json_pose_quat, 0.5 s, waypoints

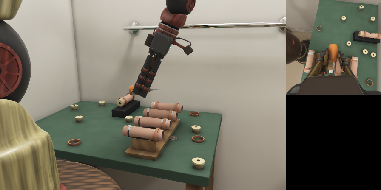R 524 -204 159, 8 41 -91, 98 -21 0, 30. Camera -233 -183 336, 97 -3 -26, -4 -100 -2
{"arm": {"position": [0.524, -0.204, 0.159], "rotation": [0.136, -0.760, -0.614, -0.164], "gripper": 0.030}}

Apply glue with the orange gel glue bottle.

{"arm": {"position": [0.620, -0.265, 0.149], "rotation": [-0.083, -0.724, -0.679, 0.088], "gripper": 0.028}}
